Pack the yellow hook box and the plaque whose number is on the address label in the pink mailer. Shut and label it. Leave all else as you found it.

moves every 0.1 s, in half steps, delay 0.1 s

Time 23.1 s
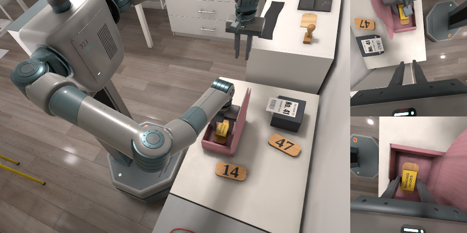C554 R510730390500600500591500460058e455640328 L536677444499600501409499542030e517612526

R492394486
R483384467 L496498486
R472388441 L498502461499498498500e512500460
R460400417 L502506427e519500431
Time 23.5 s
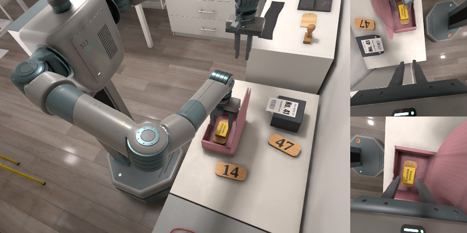C554 R509715388500600500592500460058e455630324 L536677444499600500409499542030e517613526

R454410400500500500500 L504510396e525498396
R456416394 L505514375
R466416391 L506514364
R495416400 L505522375499498498500
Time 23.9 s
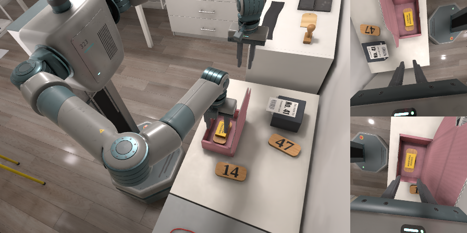C554 R503700374501600500592499460058e446621311 L537679430500600501409499541030e520612512

R534418417 L503536394
R566434435 L501552425498498499500
R582460456 L502566458
R569496472 L502568485
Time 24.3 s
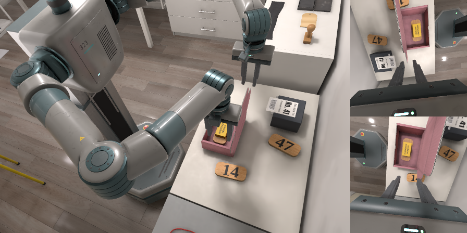C554 R506687359501600501592500460058e440614305 L538684411500600501408499540030e522615495

R544532487 L499564496
R519554493 L498548501e499524496
R503560497 L496528501
R498550499
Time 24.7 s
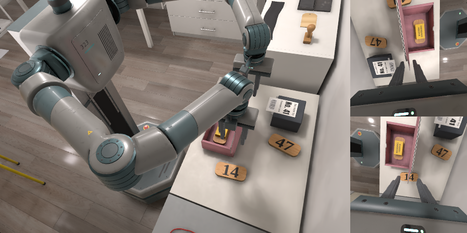C554 R515688356500600501591501460058e444616309 L539694409500600500408500540030e522621493

hold
hold
hold
hold
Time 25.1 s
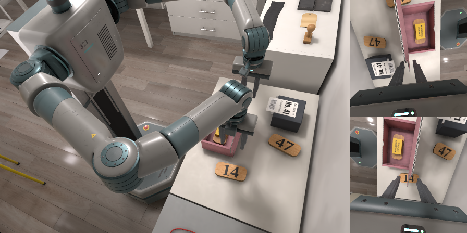C554 R515696355500600500592500460058e444619309 L539696409500600500408500540030e522622493

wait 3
R499498502
L499498502
hold
R499498502
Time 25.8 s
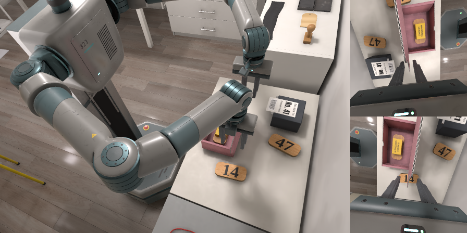C554 R515696356500600500592500460058e444619309 L539696409500600500408500540030e522622493

hold
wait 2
R498498501500500500460 L498498501500500500470
R498498501500500500460
R498498501500500500460
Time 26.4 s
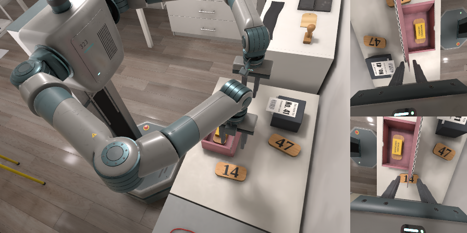C554 R515696356500600500592500460053e444619309 L539696409500600500408500540028e522622493

R498498501500500500478
hold
hold
R494498502500508500500 L496498501499490498500
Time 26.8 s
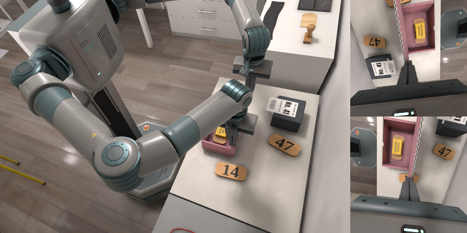C554 R515696356500600500592500460002e444619309 L539696409500600500408500540002e522622493

R491498504500524500500 L492498502499476498500
R487498505500538500500 L488498503499462498500
R486498508500546500500 L485498504500454500500
R486498510500550500500 L485498504500450500500
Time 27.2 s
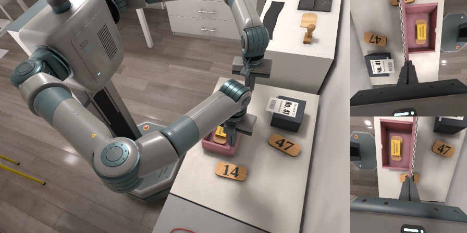C554 R515696356500600500587500451002e444619309 L538696409500600500405501530002e522622493

R486498510500552500500e502496501 L484498502500448500500e499506498
R488498509500552500500 L484498502500448500500e500502494
R488498511500552500500 L484498500500448500500
R488498511500552500500 L484498500500450500500
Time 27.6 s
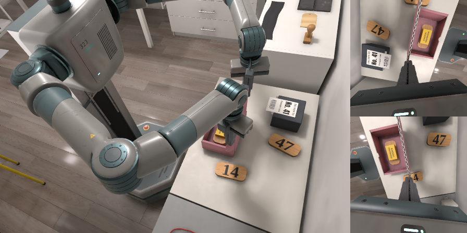C554 R513696357501600500570500429002e443619308 L536696410501600500400501503002e522622494

R488500511500552500500 L483498498500450500500
R489500513500552500500 L485498498500450500500
R491500513500552500500 L484498496500448500500
R491500513500552500500 L484498496500448500500
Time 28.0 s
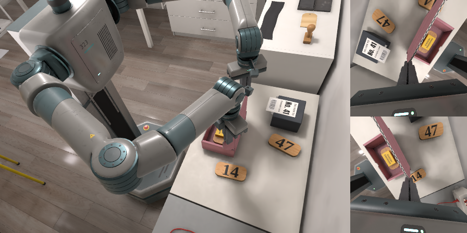C554 R511696359501600500547499412002e443619308 L534696410501600500403501475002e522623494

R491500515500552500500 L484498496500448500500
R493500514500552500500 L484500494500448500500
R493500514500552500500 L486500493500448500500e499502490
R495500514500550500500 L486500493500450500500e500496485
